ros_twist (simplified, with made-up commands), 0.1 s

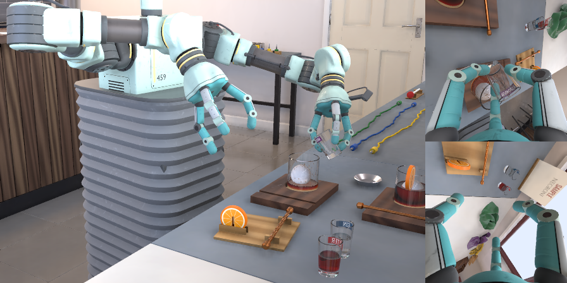R 569 -293 990, 64 1 -77, 77 2 64, 101, tips 0 -68 147, 36 21 147, -58 33 147. L 603 60 897, 35 -51 -78, 48 -62 62, 36, tips 0 25 145, 18 -11 146, -27 -19 148. Base. Camera 1202 -1074 1249, -63 72 -27, 75 66 0

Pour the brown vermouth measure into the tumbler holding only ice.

right_twist: {linear: {x: 0.000, y: 0.000, z: 0.000}, angular: {x: 0.00, y: 0.00, z: 0.00}}
right_gripper: {position: 0.102}
right_thumb: {thumb_x: 0.000, thumb_y: 0.000, thumb_z: 0.000}
right_index: {index_x: 0.000, index_y: 0.000, index_z: 0.000}
right_middle: {middle_x: 0.000, middle_y: 0.000, middle_z: 0.000}
left_twist: {linear: {x: 0.153, y: 0.203, z: -0.092}, angular: {x: -0.38, y: 0.64, z: 1.14}}
left_gripper: {position: 0.022}
left_thumb: {thumb_x: 0.000, thumb_y: 0.000, thumb_z: 0.000}
left_index: {index_x: 0.000, index_y: 0.000, index_z: 0.000}
left_middle: {middle_x: 0.000, middle_y: 0.000, middle_z: 0.000}
cmd_vel: {linear: {x: 0.000, y: 0.000}, angular: {z: 0.00}}
